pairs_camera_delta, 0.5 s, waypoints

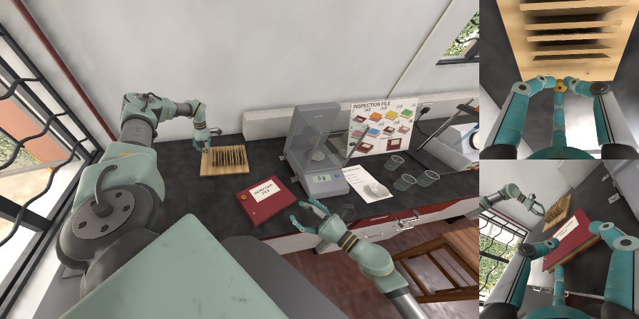R 238 175 601, -57 -47 68, 25 69 68, 69, tips 0 -8 147, 53 28 147, -51 30 147. L -190 -54 878, 0 70 71, 55 60 -58, 16, tips 0 16 146, 13 -7 146, -14 -9 146. Base. Head 43 45. Camera 1529, 0 -70 -71

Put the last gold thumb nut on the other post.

R: position x=+0 y=+0 z=+0 thumb thumb_x=+0 thumb_y=+0 thumb_z=+0 index index_x=+0 index_y=+0 index_z=+0 middle middle_x=+0 middle_y=+0 middle_z=+0 | L: position x=+57 y=+41 z=-73 rotation rx=+0.4 ry=-33.6 rz=-34.1 grip=-15 thumb thumb_x=+0 thumb_y=-12 thumb_z=-6 index index_x=-16 index_y=+7 index_z=-9 middle middle_x=+16 middle_y=+10 middle_z=-10 | base forward=+0 left=+0 turn_left=+0.0
